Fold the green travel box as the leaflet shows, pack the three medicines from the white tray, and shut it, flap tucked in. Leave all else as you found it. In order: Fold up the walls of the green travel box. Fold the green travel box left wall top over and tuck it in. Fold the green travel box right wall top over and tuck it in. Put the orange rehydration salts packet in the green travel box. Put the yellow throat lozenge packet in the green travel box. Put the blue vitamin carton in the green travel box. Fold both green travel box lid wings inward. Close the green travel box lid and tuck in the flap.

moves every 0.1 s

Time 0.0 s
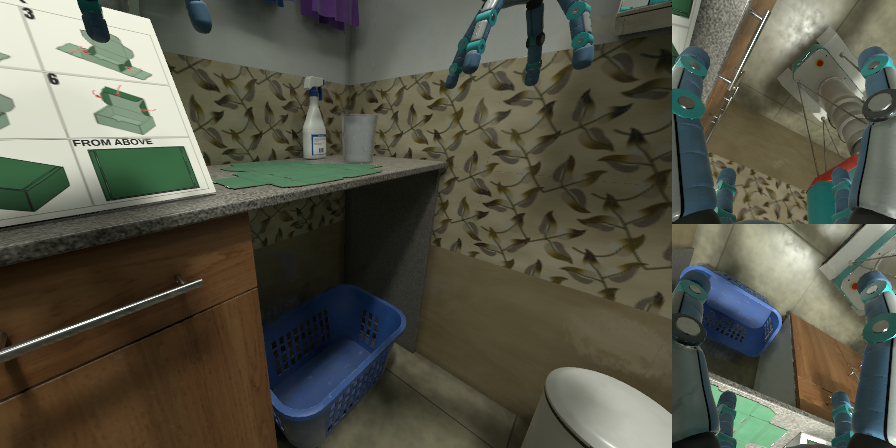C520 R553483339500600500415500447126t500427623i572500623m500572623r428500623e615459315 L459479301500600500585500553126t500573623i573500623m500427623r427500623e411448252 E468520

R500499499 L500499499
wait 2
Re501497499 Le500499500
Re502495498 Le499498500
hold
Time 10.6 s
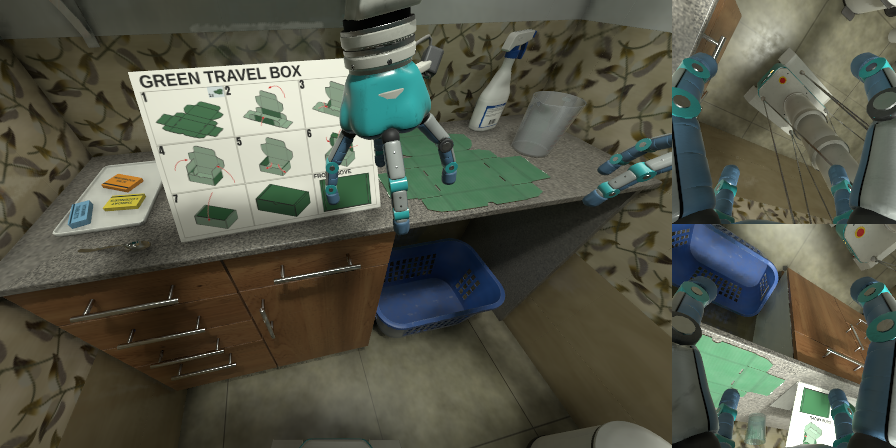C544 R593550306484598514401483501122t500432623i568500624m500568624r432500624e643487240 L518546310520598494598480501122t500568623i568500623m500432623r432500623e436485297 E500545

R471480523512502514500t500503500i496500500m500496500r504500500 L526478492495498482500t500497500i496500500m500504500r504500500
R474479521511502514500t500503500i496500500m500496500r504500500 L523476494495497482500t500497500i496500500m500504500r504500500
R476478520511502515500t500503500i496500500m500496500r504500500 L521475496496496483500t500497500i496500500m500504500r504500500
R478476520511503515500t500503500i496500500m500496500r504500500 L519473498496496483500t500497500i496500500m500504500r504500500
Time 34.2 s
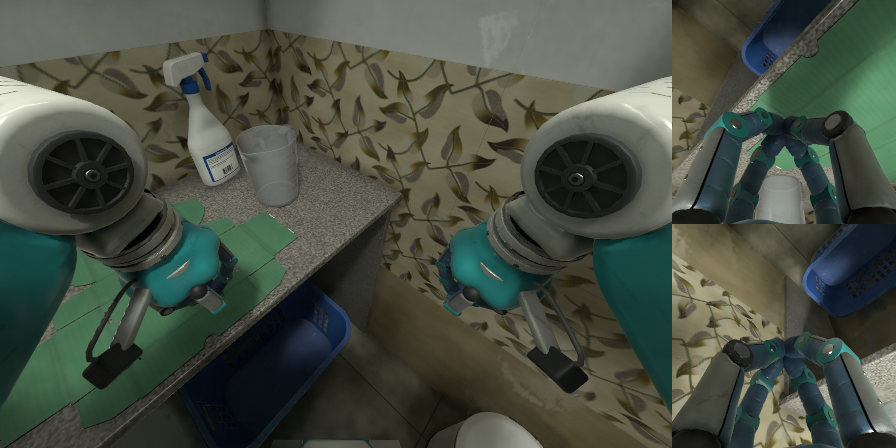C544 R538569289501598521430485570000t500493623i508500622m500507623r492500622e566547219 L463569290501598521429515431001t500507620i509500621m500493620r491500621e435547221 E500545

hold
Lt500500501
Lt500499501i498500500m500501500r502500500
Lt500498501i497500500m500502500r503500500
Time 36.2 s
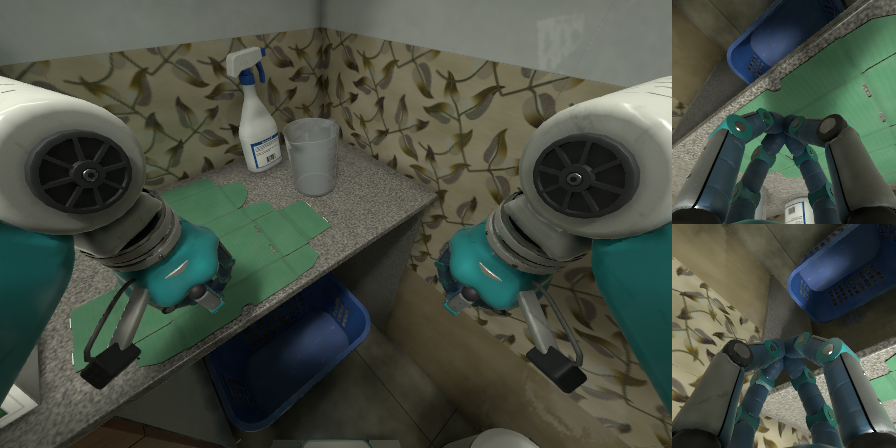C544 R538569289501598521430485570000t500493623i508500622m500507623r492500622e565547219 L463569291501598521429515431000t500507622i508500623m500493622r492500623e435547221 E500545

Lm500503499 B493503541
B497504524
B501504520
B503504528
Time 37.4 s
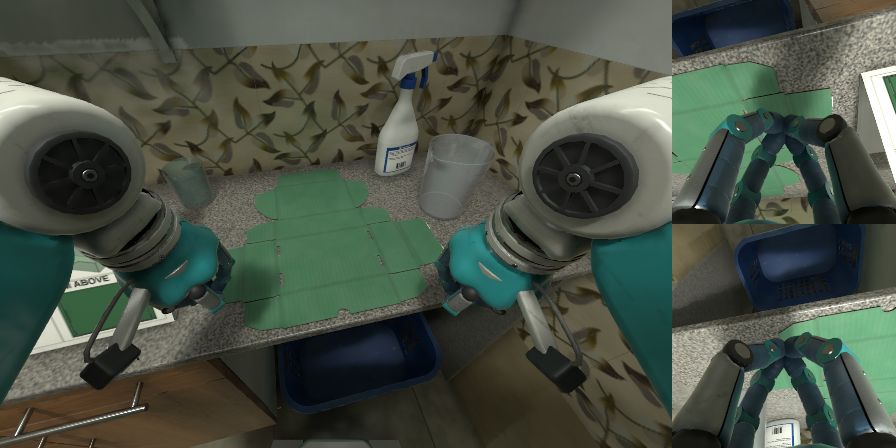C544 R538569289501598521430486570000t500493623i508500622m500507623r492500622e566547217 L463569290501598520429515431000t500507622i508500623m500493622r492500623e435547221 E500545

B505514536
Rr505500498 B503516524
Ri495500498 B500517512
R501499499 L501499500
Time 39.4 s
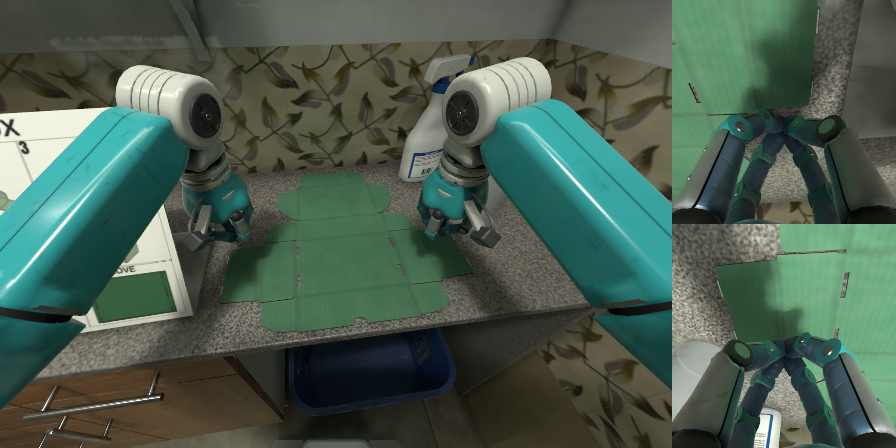C544 R543576325509598515425497566000t500493623i508500622m500507623r492500622e566540249 L460578324496599512436506423000t500506622i508500623m500493622r492500623e438541249 E500545

R506507544498497497500 L495509541498496501500
R507507543499497496500 L495508537498496501500
R507507543499498496500 L497504522499498501500
R506506541498498497500 L499500507
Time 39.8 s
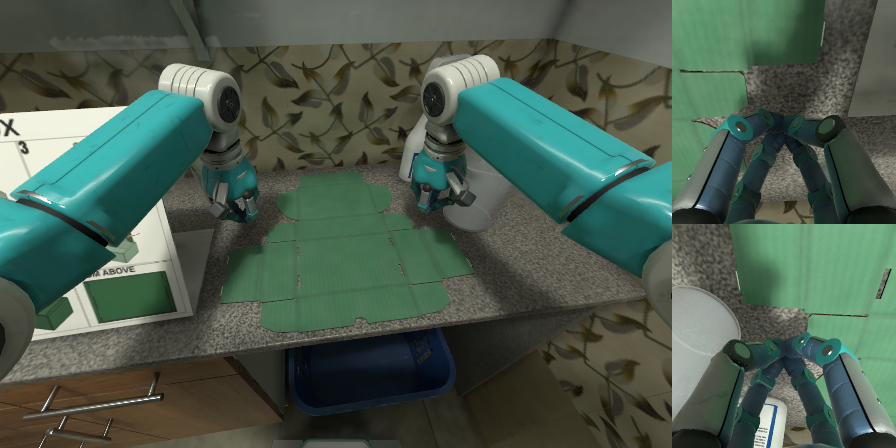C544 R547580344514598512422503563000t500493623i508500622m500507623r492500622e565529267 L458581337494599509439503421000t500506622i508500623m500493622r492500623e439533263 E500545

R504503524
L501498498
L501498498
R501499498
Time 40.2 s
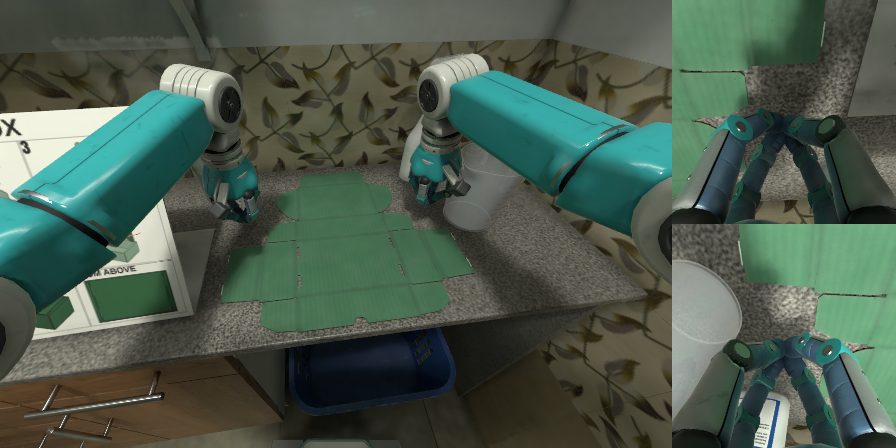C544 R547581349514598512422504562000t500493623i508500622m500507623r492500622e564523274 L459581337494599510439504421000t500506622i508500623m500493622r492500623e439533263 E500545

hold
hold
hold
L499499499
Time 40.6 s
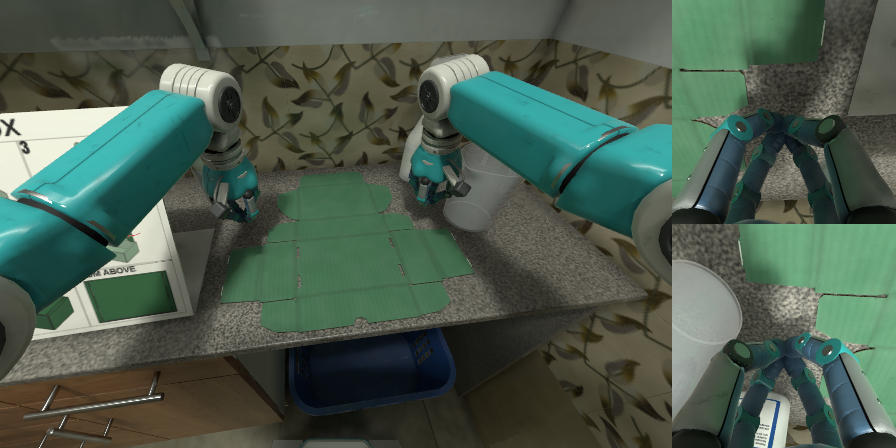C544 R548581348514598512422504562000t500493623i508500622m500507623r492500622e564523274 L459581337494599510439504421000t500506622i508500623m500493622r492500623e439533263 E500545

hold
hold
hold
R502509498 L502511498i494500498r506500498
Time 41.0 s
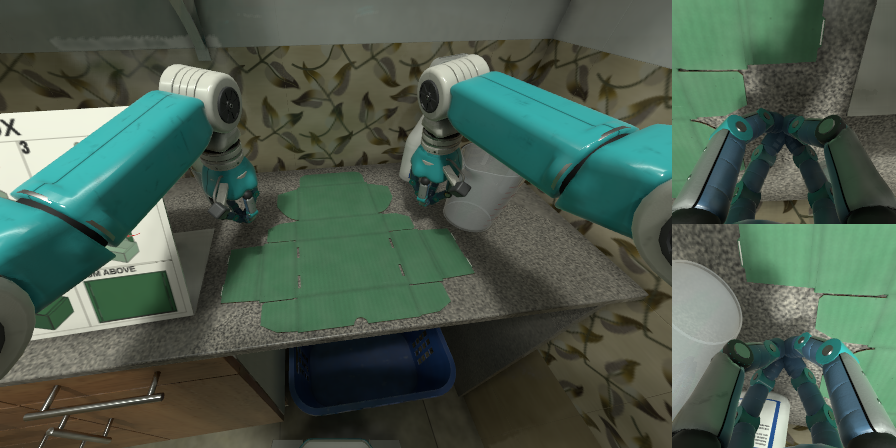C544 R548581348514598512422504562000t500493623i508500622m500507623r492500622e564523274 L458581337494599510439504421000t500506622i508500623m500493622r492500623e439533263 E500545

R503520497501500500500 L503522497500500501500
R502522497 L503523497500500502500
R501517497502500500500 L503518498500500502500
R500513498503500500500 L502515499500500503500i495500497
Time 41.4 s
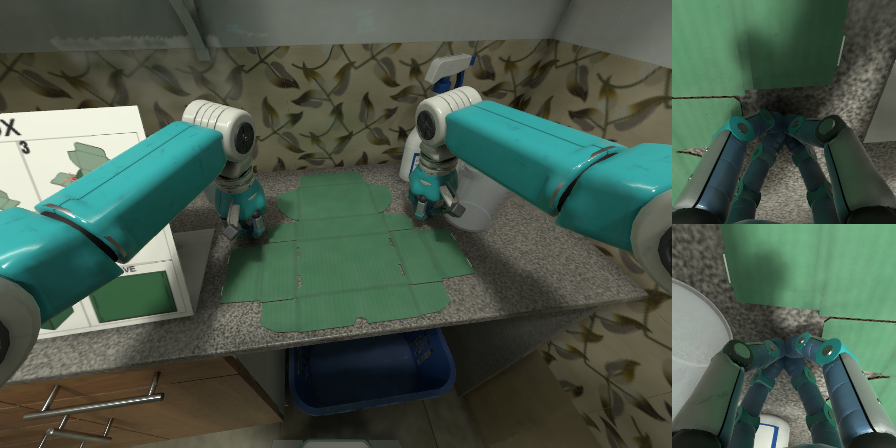C544 R549590347514598514421503562000t500493623i508500622m500507623r492500622e563524272 L459591336491599509439502421000t500507623i508500624m500493622r492500623e440533263 E500545

R499511498 L501511499500499503500r505500497
R499505499501500501500 L501506499
Lt500493496i489500494m500511494r512500493
Lt500482488i474500481m500526481r527500479
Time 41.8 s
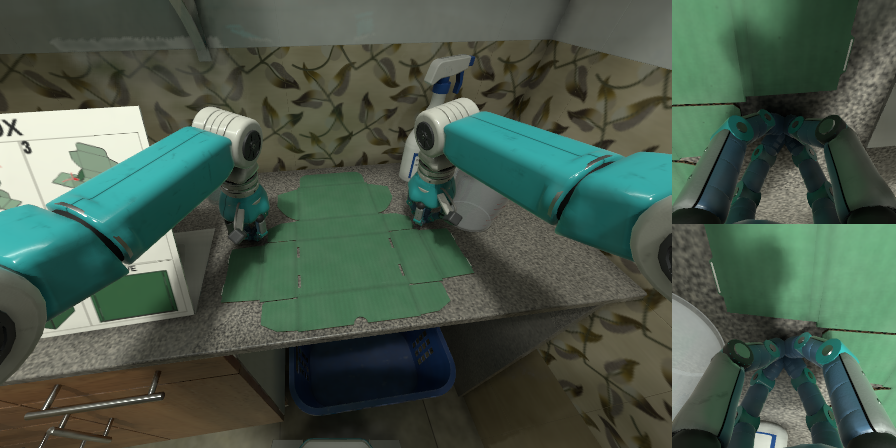C544 R548593347514598516421501562000t500493623i508500622m500507623r492500622e563525272 L460593337488599510440501420000t500506622i507500622m500493622r492500623e441532264 E500545

Lt500473478i464500465m500536465r537500463
Lt500473477i464500463m500536463r537500461
Li464500464m500535464r536500463
R500500500 Lr536500463
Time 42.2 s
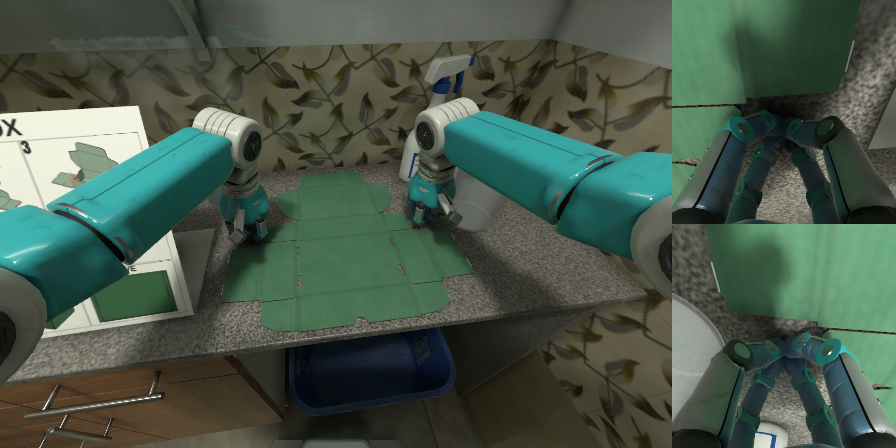C544 R548593347513598516421501562000t500493623i508500622m500507623r492500622e563525272 L460593336489599509440501420000t500504621i506500621m500496621r494500622e441532264 E500545

L499503499t500475478
hold
hold
R500503501 L499502499
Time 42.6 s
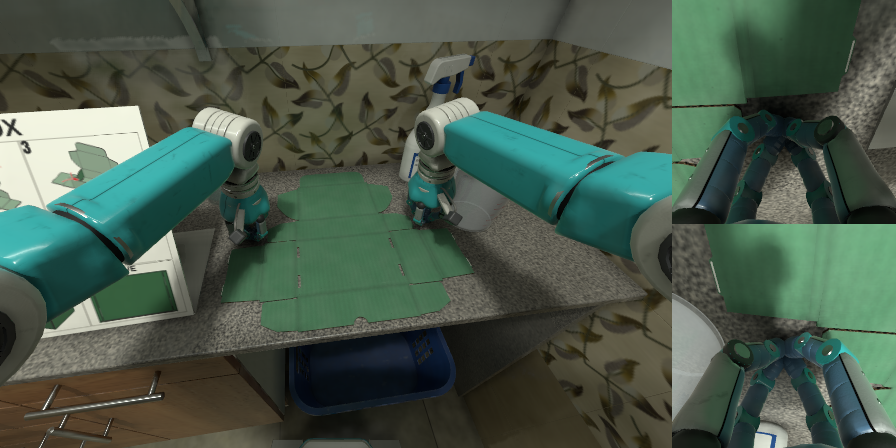C544 R548593348513598516421501562000t500493623i508500622m500506623r492500622e563525272 L460593336489599509440501420000t500504621i506500621m500496621r494500622e441532264 E500545

R500505501t500503498
R501506499t500508496i489500494m500489494r512500494
Rt500519487i474500480m500474479r527500480
R501505499t500527477i463500464m500464463r537500463
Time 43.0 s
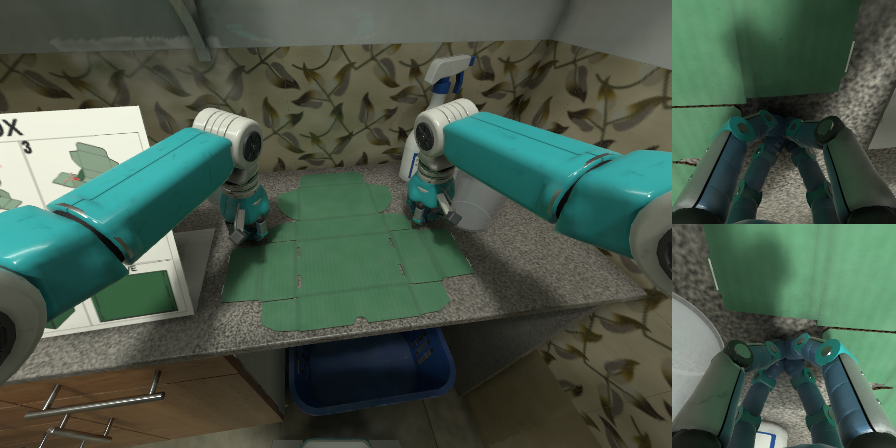C544 R548593348514598516421501562000t500495622i506500621m500505622r494500622e563524273 L460593336489599510440501420000t500504621i506500621m500496621r494500622e441532264 E500545

R501505499t500527476i463500463m500463462r537500462
Rt500526477m500464463r536500463 L499501499
Ri464500464
R500504498 L500501499
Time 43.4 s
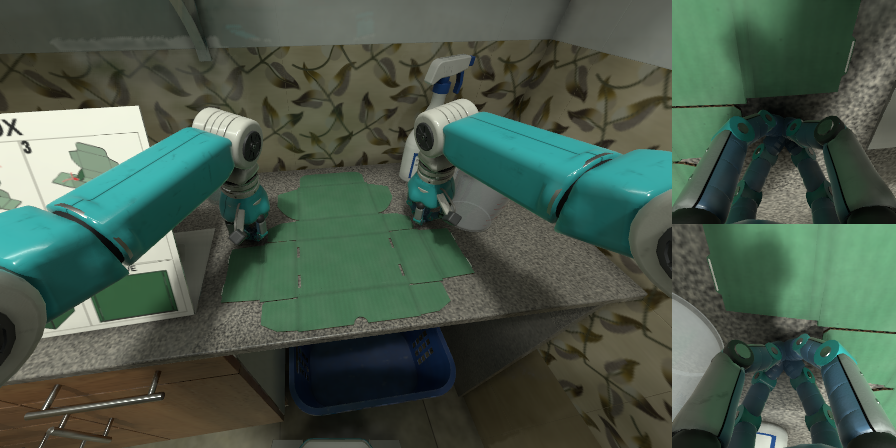C544 R548593348514598516421501562000t500496621i506500621m500504621r494500621e563524273 L460593336489599510440501420000t500504621i506500621m500496621r494500622e441532264 E500545

R498503495498500504500 L503501496500501496500
R495502491496499509500i463500464r537500463 L507501493500501492500
R494502487495499510500 L509501490501501493500
R495502485497499509500 L509501488501501495500
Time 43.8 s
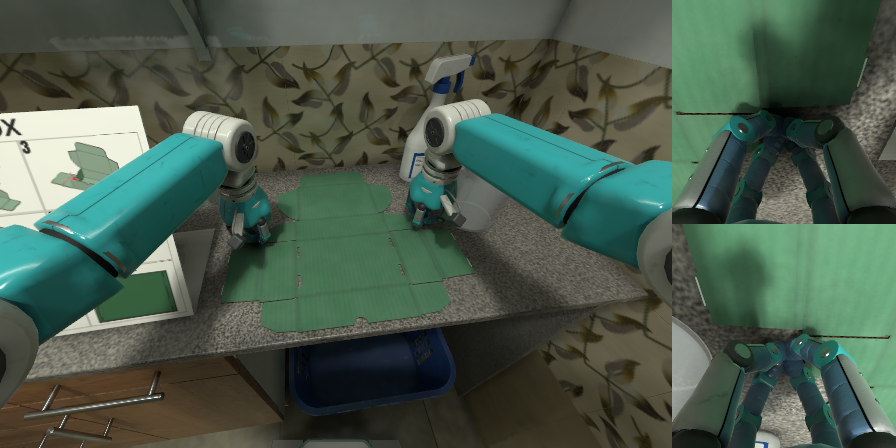C544 R546593344502599511421495561000t500496621i506500621m500504621r494500622e565526271 L463593334497599511439507421000t500504621i506500621m500496621r494500622e441534260 E500545

R499502482 L507501483
R503502478499500502500 L506501479
R506502476 L506501477
R508502476 L507501476
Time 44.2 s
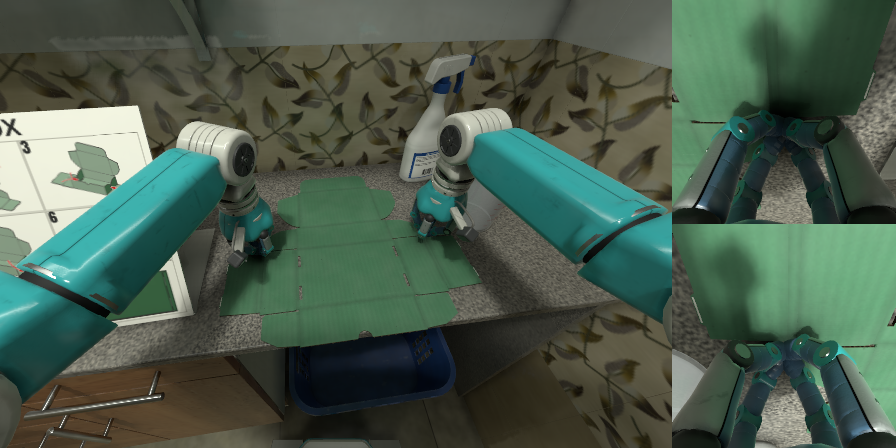C544 R547593336499599511421492561000t500496621i506500621m500504621r494500622e567533262 L466593325499599511439508421000t500504621i506500621m500496621r494500622e441538253 E500545

R509502477 L508501476
R510502478 L509501478
R512502478 L511502479
R513502479 L513502479
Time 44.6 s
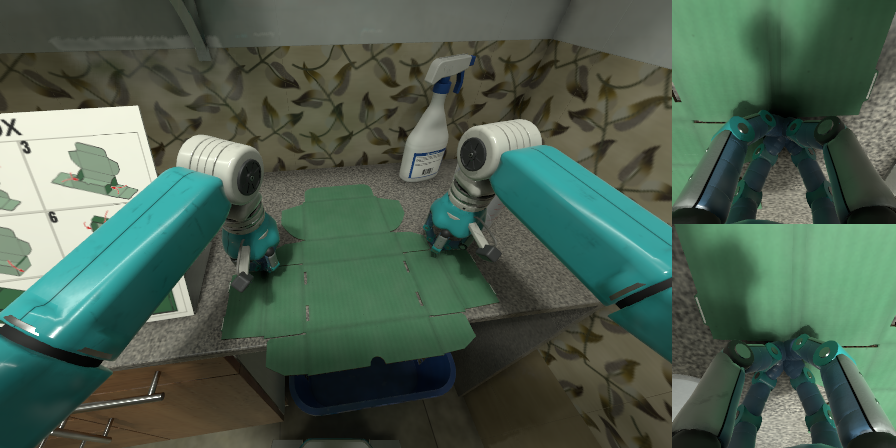C544 R551593327499599511421492561000t500496621i506500621m500504621r494500622e571539253 L470593317499599511439508421000t500504621i506500621m500496621r494500622e443542245 E500545

R514502481 L514502480
R515502481499499499500 L515502481e499503490
R516502482e507507481 L516502481e499503491
R516502483 L514502483
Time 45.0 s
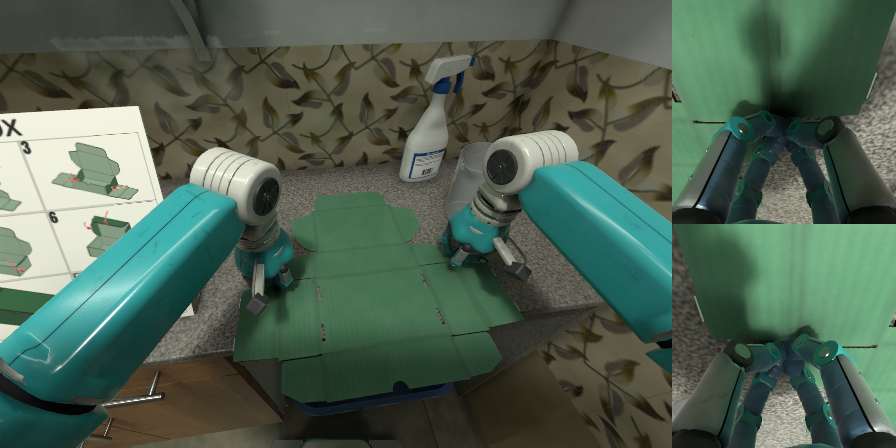C544 R557593320499599511421493561000t500496621i506500621m500505621r494500622e575542245 L476593309499599511439508421000t500504621i506500621m500496621r494500622e444543240 E500545

R511502489 L509502488
hold
L501502498
hold
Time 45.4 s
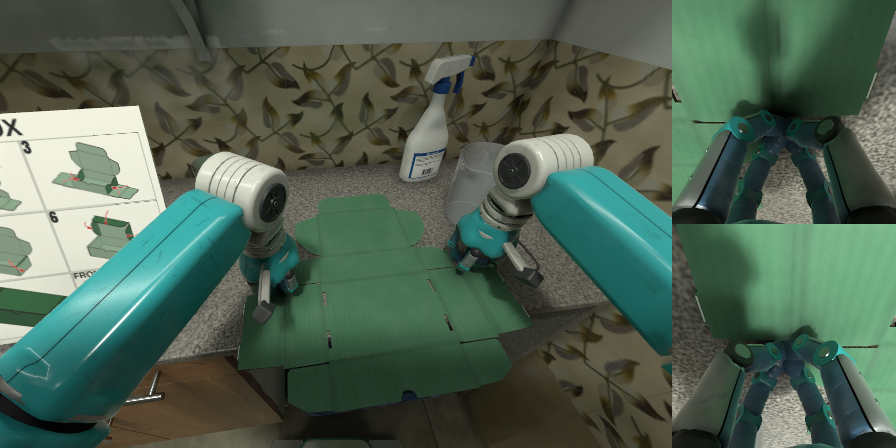C544 R559593318499599511421493561000t500496621i506500621m500504621r494500622e576543242 L478593308499599511439508421000t500504621i506500621m500496621r494500622e445543238 E500545

R501500498t500525478i464500464m500465464r536500464 L501500498
R499492498500498500500t500515488i475500478m500476478r525500478 L503492496e496501501
R495484497499496500500t500492499i502500496m500503496r498500496 L508484491501500500500e493502499
R488485494499490500500t500480501i523500501m500524501r477500501 L517484480504500499500e498504486
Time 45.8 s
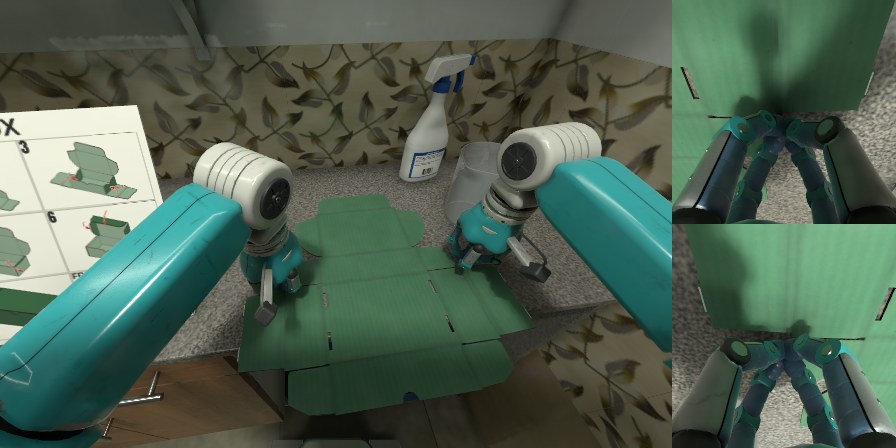C544 R558590317499600510419493558000t500494621i506500621m500505621r494500621e576543242 L479589306499599512439509421000t500504621i506500622m500496621r494500622e443544238 E500545

R482491490499485500500t500475502i525500502m500526502r475500502 L527491468506501498500
R480496486499483500500 L533495462508501498500
R479497486498482500500t500489501 L535496461509501498500e499504472
R479498486498482500500 L534497461508501498500e497502476
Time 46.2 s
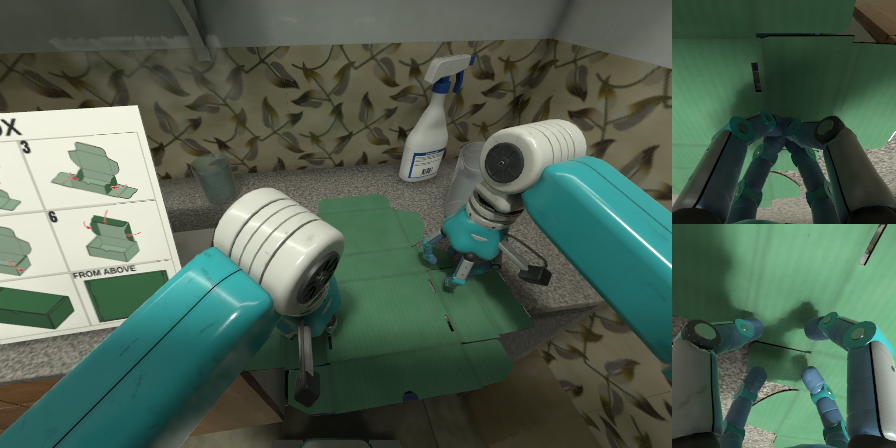C544 R548588312497600507406495534048t500469623i530500623m500530623r470500623e576543241 L495586289502597525438521424000t500504621i506500622m500496621r494500622e444546225 E500545

R478498487498481500500 L533498460508501498500t500477481i467500468m500532469r534500467e503501473
R479499487498482501500i501500500r499500500 L535497460508500498500t500482487i473500478m500526478r528500477e506500474
R481499488499484501500 L535497460508500498500t500488491i481500486m500519486r520500485e501500485
R486503491499488500500 L535497460508501498500t500495496i490500494m500510494r511500493e501499490
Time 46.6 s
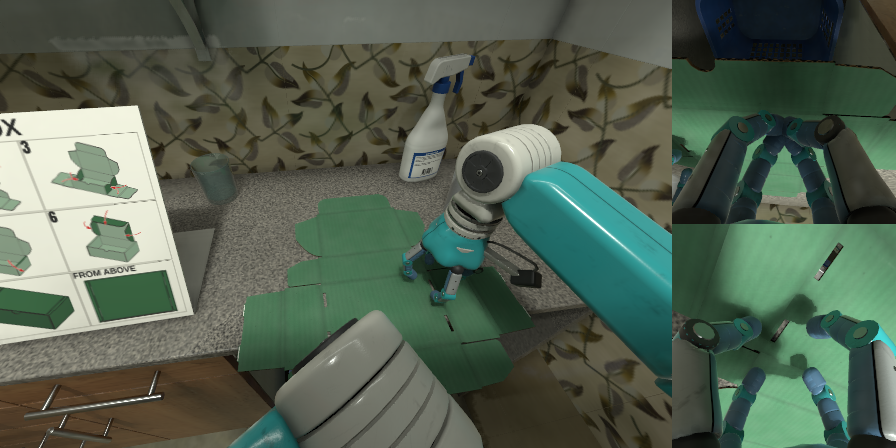C544 R539588307495600504401494508049t500469623i531500623m500531623r469500623e575543241 L510585272505593537439532428000t500505621i506500622m500495621r494500622e445546215 E500545

R491509495499493500500 L531498464507501498500t500501499i499500499m500501499r501500499e501499496
R496512498500497500500 L520498477504501498500i499500499m500501499e501500501
R500513499 Lm500501499
R500508500 L500499500500500500500
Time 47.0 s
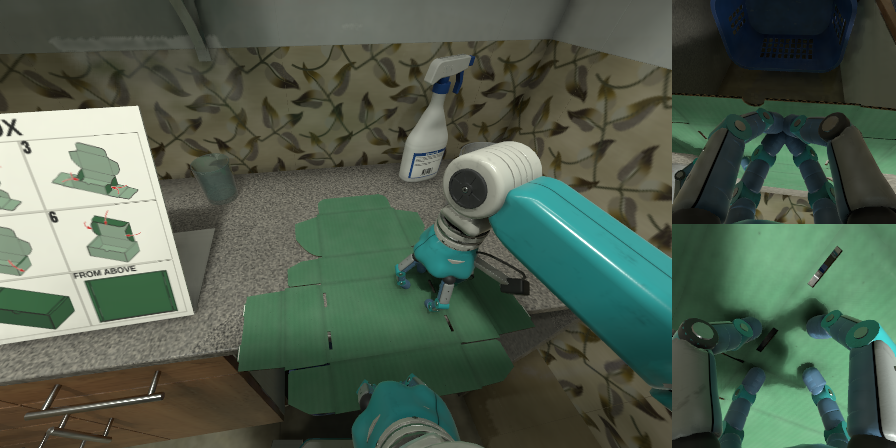C544 R538592306495600503400495504049t500469622i531500623m500531623r469500623e575544241 L517585264508591542439537430001t500507621i509500622m500493622r492500623e446546215 E500545

hold
Rt500499501
hold
L500499500
Rt500499502i501500501 Lr504500498
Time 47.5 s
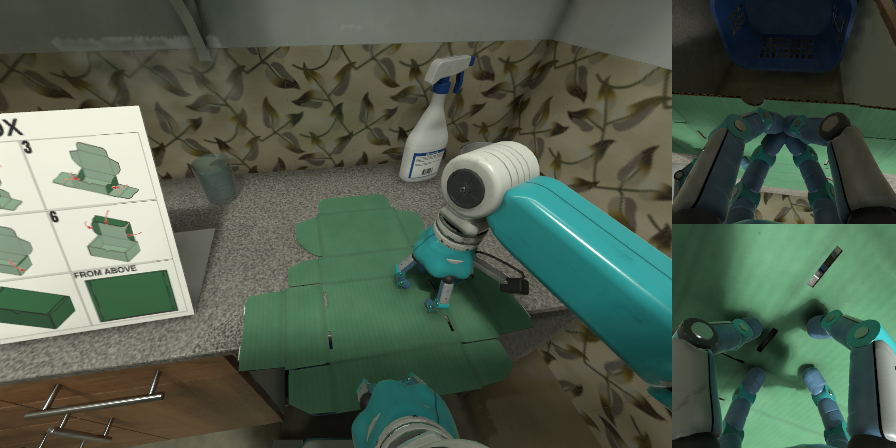C544 R538592306496600503400496504049t500469622i531500622m500531623r469500623e575543241 L517585264507591542439537430001t500507621i509500622m500493622r492500623e446546215 E500545

Lt500502501i502500501m500496501r499500500
Lt500514502i510500500m500491500r491500500
Ri501500501 Lm500491500r490500500
Rt500498501 Lt500510501i510500501m500487503r488500502
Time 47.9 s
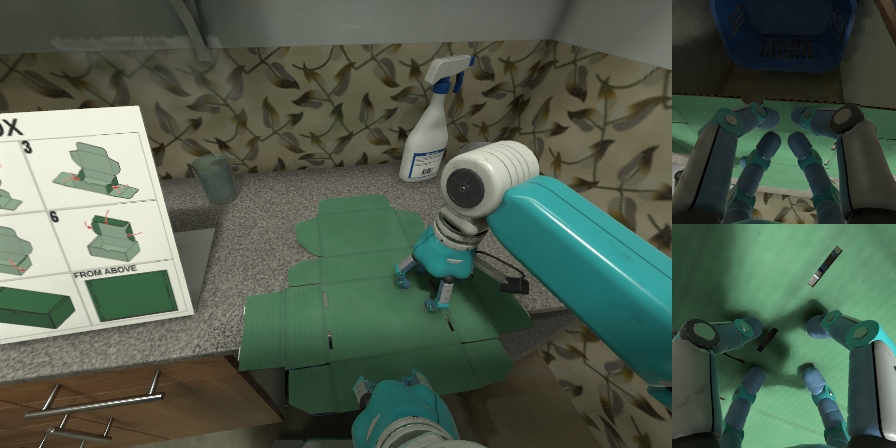C544 R538592306496600503400496504049t500469623i531500623m500531623r469500623e575543241 L517585264507591542439537430020t500519623i516500622m500486622r485500623e446546215 E500545

Ri501500501 Lm500485504r486500503
Li504500501m500484504r485500503
Lm500486502r486500502
Rt500497502 Li500500499m500487501r487500501
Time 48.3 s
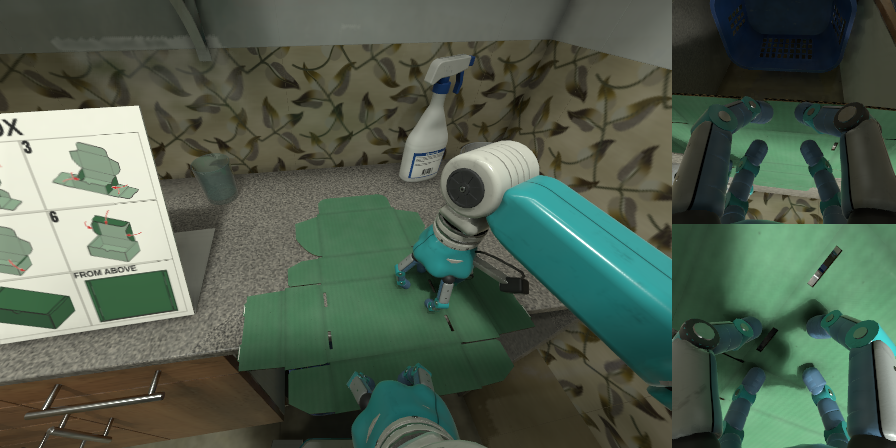C544 R538592306496600503400496504049t500469623i531500623m500531623r469500623e575543241 L517585264507591542439537430038t500520623i520500624m500469626r469500626e446546215 E500545

Lm500488500r487500500
Lm500488499r487500499
Lm500488499r487500499
Lm500488498r487500498
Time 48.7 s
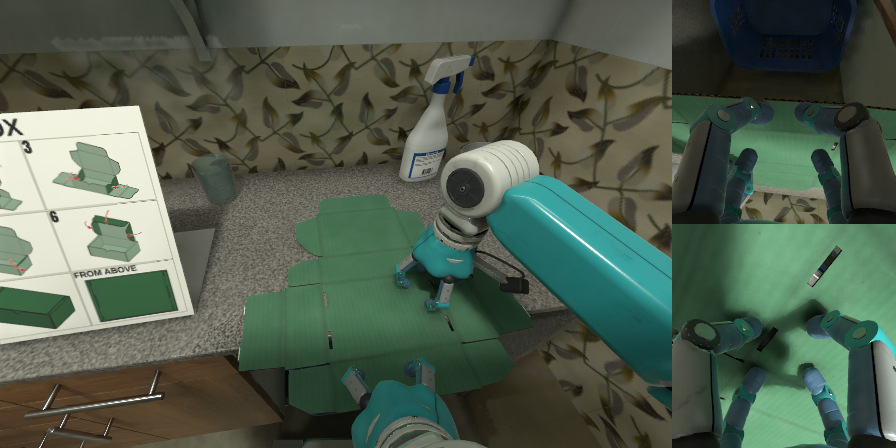C544 R538592306496600503400496504049t500469623i531500623m500531623r469500623e575543242 L517585264507591542439537430051t500520623i520500623m500456626r455500625e446546215 E500545

Li500500501m500487498r487500498
Ri502500501 Lm500489498
hold
Rt500496501
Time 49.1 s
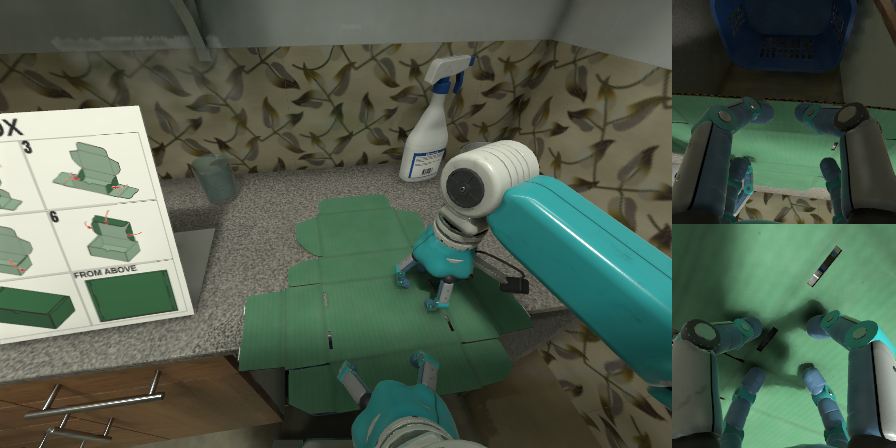C544 R538592306496600503400496504049t500469623i531500623m500531623r469500623e575543241 L517585264507591542439537430062t500520623i520500624m500445624r445500624e446546215 E500545

L501500502
hold
R500506500500500502500
hold
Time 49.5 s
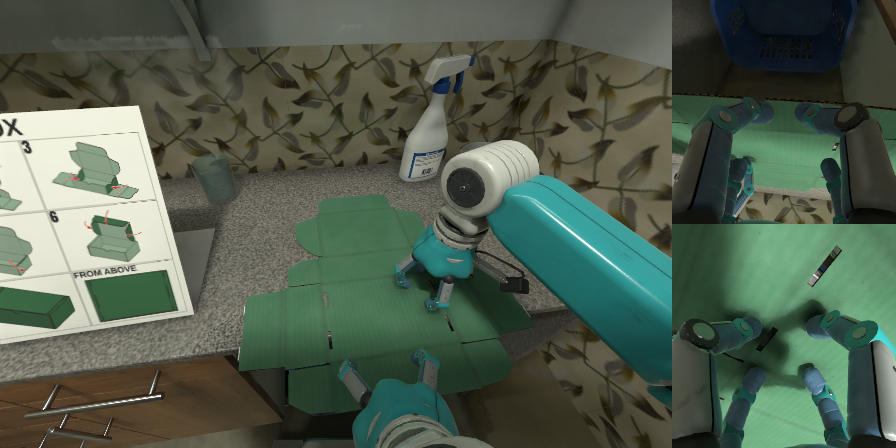C544 R538592306496600503400496504049t500469623i531500623m500531623r469500623e575543242 L517585264507591542439537430063t500520623i520500624m500444623r444500624e446546215 E500545

hold
Le498500505
Le493501518
Ri503500501 L500499501e490501530
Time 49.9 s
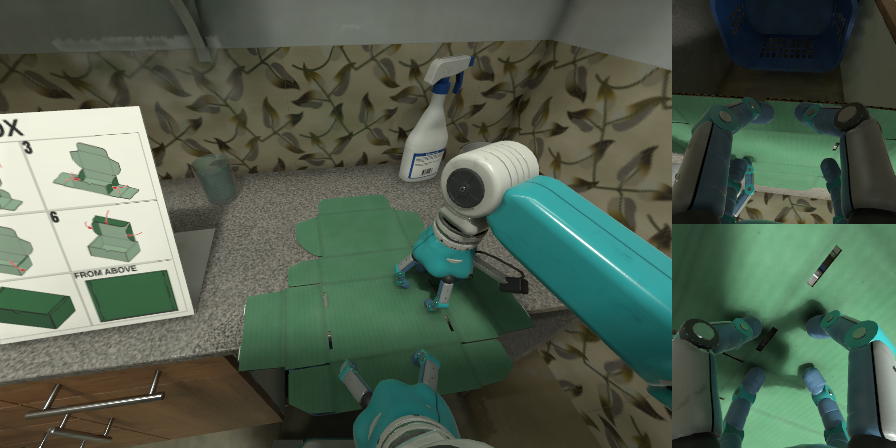C544 R538592306496600503400496504049t500469623i531500623m500531623r469500623e575543242 L517585264507591542439537430063t500520623i520500624m500444623r444500624e445546219 E500545

Rt500496502 Le489500535
L500499502e491498535
Le493495535
Le495493535
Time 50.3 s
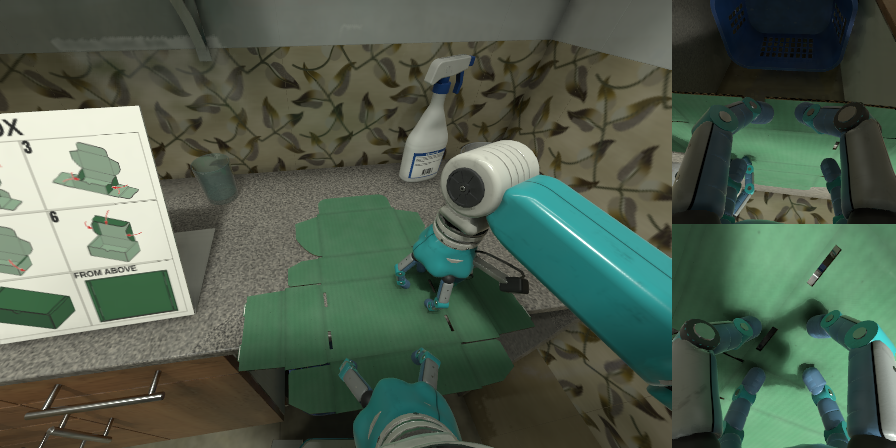C544 R538592306496600503400496504050t500468623i532500623m500531623r469500623e575543242 L517585264508590542439537430063t500520623i520500624m500444623r444500624e441545234 E500545

L500502501500500500500e496493531
L499511502503500500500e497496516
L499519502505500500500e498499503
L499522502505500501500
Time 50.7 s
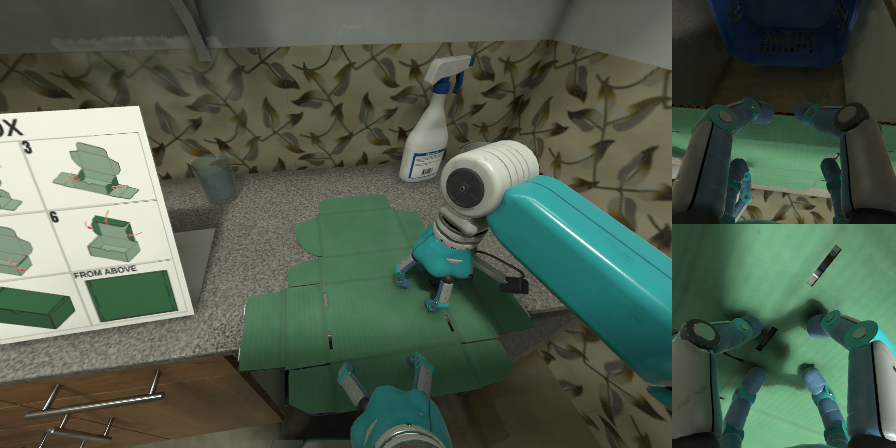C544 R538592306496600503400496504050t500468623i532500623m500531623r469500623e575543242 L517591265507588547439541432063t500520623i520500624m500444623r444500624e440543242 E500545

L499520504504500501500
Rt500496501 L500513508
L500505511
Ri503500500 L499500512500500501500
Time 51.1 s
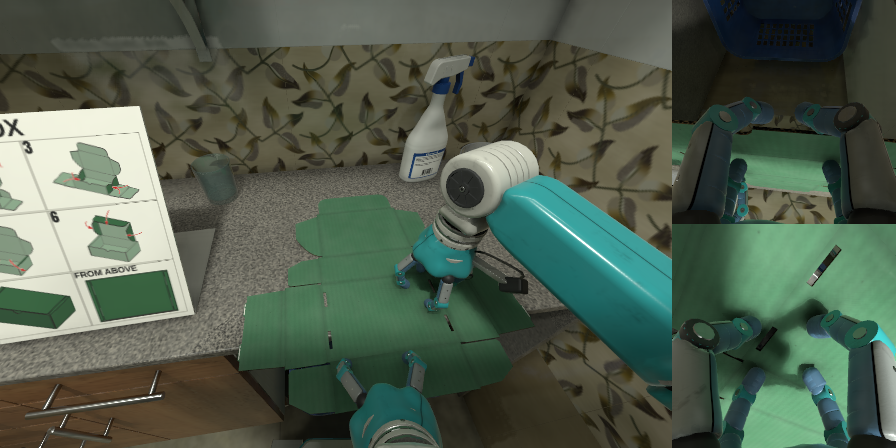C544 R538592306496600503400496504050t500468623i532500623m500531623r469500623e575543242 L517596267506587550438543434063t500520623i520500624m500444623r442500623e441543242 E500545

L499496512r504500500
Rt500496501 L500489510498500500500r505500500
L500483507497499500500t500499500r502500500
R501506499 L501481508494499501500t500497500i500500499r499500500
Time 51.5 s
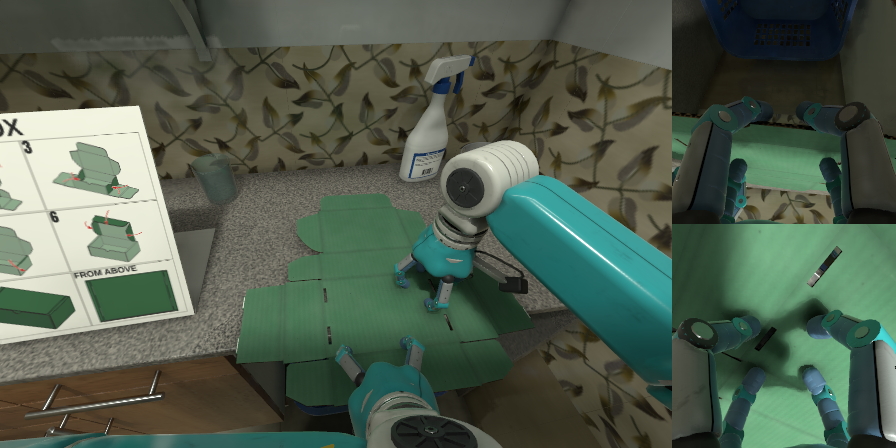C544 R538592306496600503400496504050t500468623i531500622m500531623r469500623e575543242 L516592271505588548438540432064t500522623i520500624m500444623r446500623e441542244 E500545

L503482511490499501500t500496499
Ri504500502 L503483514486499501500t500494499i498500498
L503486515484499501500t500492497i497500497e508491519
Rm500501501 L504488516482499501500t500490496i496500497e509487525
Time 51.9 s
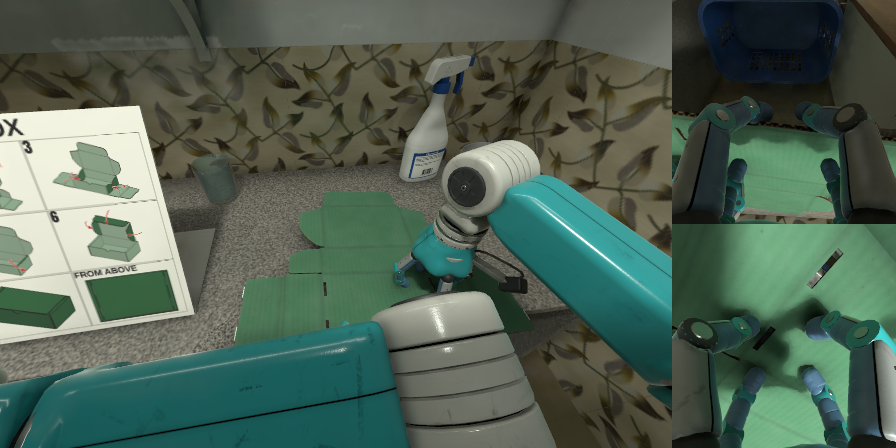C544 R538592307495600503400495504050t500467623i530500622m500531622r469500623e575543242 L517586275502596527439522424062t500520623i520500622m500444623r444500623e444540249 E500545

Rm500502501 L504491517481499501500t500491495i496500498e509484530
Rt500498501i505500503 L503493518481499501500e507481532
Ri506500503 L502494518483499500500e508483526
Rm500502501 L502496512490499500500
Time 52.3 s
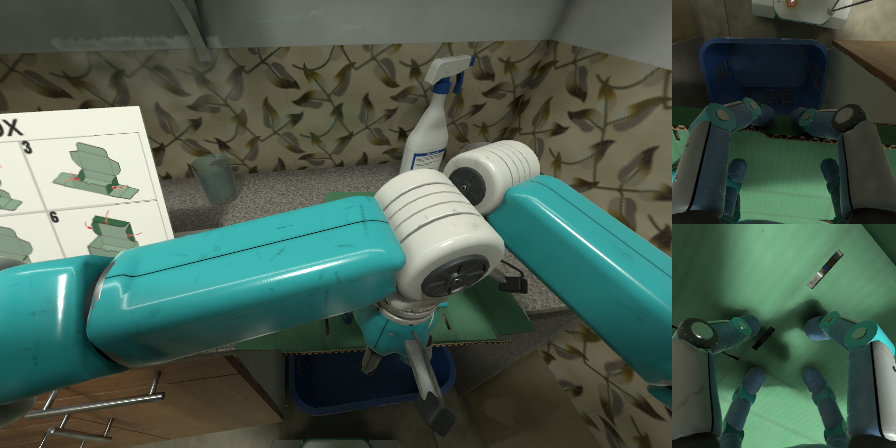C544 R538592307495600503400495504051t500467623i530500623m500532623r469500623e575543241 L517585280500600503439502421058t500516621i518500621m500444623r444500623e447533261 E500545

Ri507500503 Lt500506503i502500503
Rt500499501m500500499 Lt500511505i502500503
Ri508500502m500499499 L502497502t500514506i501500503
Ri509500502 Lt500512504i500500502
